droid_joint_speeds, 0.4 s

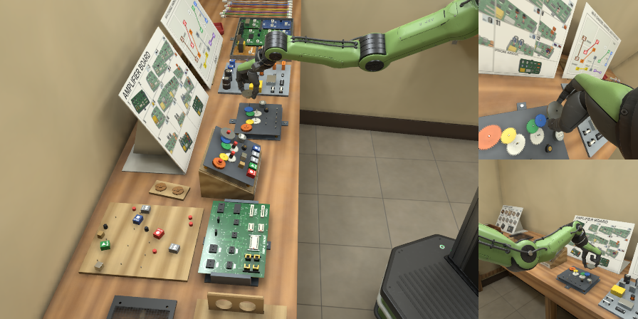R joints 39 36 55 -74 48, 586 -566 88, 0 0 -100, 40 -92 0, 23, tips 16 21 124, 16 72 125, 6 45 63, -10 43 56. Torso joints 714. Base. Camera 1033 663 894, -24 -73 -64, -94 33 -2

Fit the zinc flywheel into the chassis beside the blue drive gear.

[-0.02, 0.00, -0.04, 0.05, 0.01, 0.92, 0.000, 0.000, 0.000, 0.000, 0.000, 0.000, 0.000, 0.000, 0.000, 0.000, 0.000, 0.000, 0.000, 0.000, 0.000, 0.000]
